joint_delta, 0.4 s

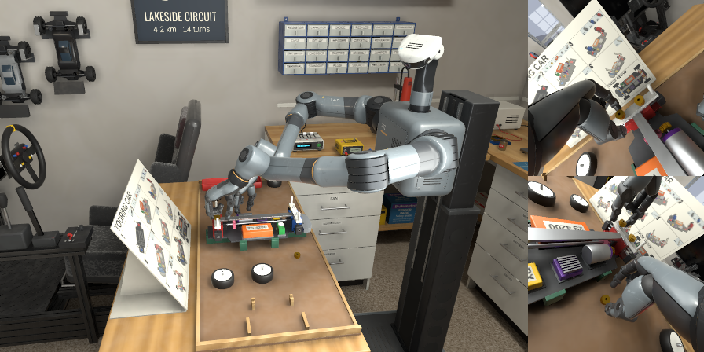R joints 75 57 -89 107 53 -42 51, 614 -58 53, 0 -1 -100, 85 53 -1, 18, tips 17 22 123, 26 70 125, 6 44 75, -13 40 67. L joints 84 52 -89 94 57 -57 73, 694 95 118, 0 0 -100, -100 3 0, 16, tips 17 -25 124, 26 -71 126, 6 -43 75, -13 -40 67. Torso joints 655. Base. Camera 670 1166 737, -10 -91 -41, -99 10 1

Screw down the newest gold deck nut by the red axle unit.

R500501500501499499501499t500500500i500500500m500500500r500500500 L500496502512493491513498t500500500i500504499m500500500r500500500 B500500500
